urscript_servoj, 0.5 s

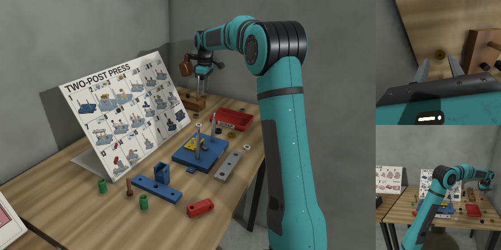R joints 63 26 80 0 74 -53, 448 -748 46, 0 0 -100, 18 98 0, 46. Camera 245 383 530, 20 -84 -51, -97 -24 1
servoj([1.0940, 0.4465, 1.3935, 0.0025, 1.2980, -0.9182])
rq_move(148)

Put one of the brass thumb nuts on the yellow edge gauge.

servoj([1.0911, 0.4486, 1.4397, 0.0027, 1.2500, -0.9155])
